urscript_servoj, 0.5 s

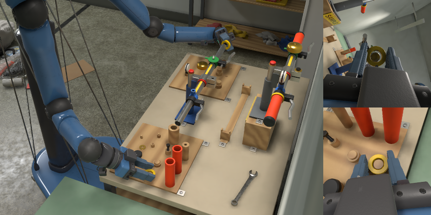R joints 36 13 95 50 -82 -62, 586 -377 26, 71 41 -57, 50 -86 0, 39. L joints 28 32 54 111 -94 -26, 644 281 171, 40 -84 36, -49 13 86, 38. Torso joints 632. Base. Camera 1016 -1218 1088, -32 70 -64, 91 40 -1
servoj([0.6306, 0.2223, 1.6520, 0.8677, -1.4237, -1.0864]) # right
rq_move(150) # right
servoj([0.4903, 0.5605, 0.9397, 1.9343, -1.6397, -0.4455]) # left
rq_move(153) # left
set_torso([0.632])
set_base([0.000, 0.000, 0.0000])

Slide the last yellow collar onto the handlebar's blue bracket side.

servoj([0.6318, 0.2112, 1.6992, 0.9325, -1.4013, -0.9655]) # right
rq_move(177) # right
servoj([0.4907, 0.5603, 0.9399, 1.9352, -1.6402, -0.4457]) # left
rq_move(255) # left
set_base([0.000, 0.000, 0.0004])
